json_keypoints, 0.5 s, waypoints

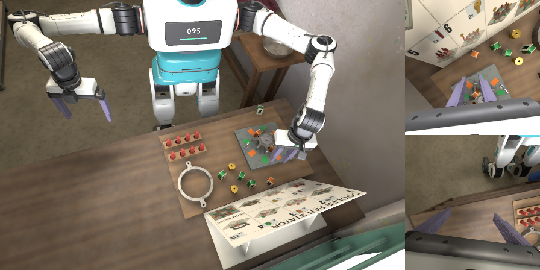R 359 -391 194, 0 0 -100, 18 98 0, 128. L 566 274 100, -2 0 -100, -23 -97 1, 36. Base. Camera 898 -137 900, -50 15 -85, 17 98 8
{"right": {"points": [359.0, -390.6, 313.7, 346.2, -463.4, 193.6, 372.1, -317.7, 193.7]}, "left": {"points": [567.6, 274.2, 219.7, 559.4, 246.7, 99.9, 572.1, 301.0, 99.5]}, "base": [0.0, 0.0, 0.000]}

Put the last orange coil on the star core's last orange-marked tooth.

{"right": {"points": [359.3, -390.4, 313.7, 346.4, -463.2, 193.6, 372.3, -317.5, 193.7]}, "left": {"points": [587.5, 264.1, 213.0, 606.5, 244.2, 92.9, 566.9, 283.4, 93.1]}}
